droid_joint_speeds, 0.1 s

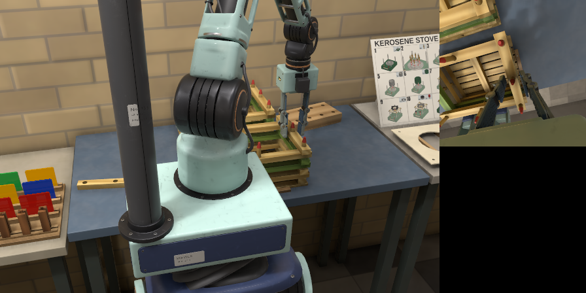R joints 31 33 -12 111 10 37 -50, 372 -299 134, -1 0 -100, 0 -100 0, 38. Torso joints 399. Base. Camera -652 138 726, 84 -19 -51, -22 -98 -1

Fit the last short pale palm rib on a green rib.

[-0.04, -0.20, -0.05, -0.01, -0.06, 0.21, 0.05, 0.73, 0.000, 0.000, 0.000, 0.00]
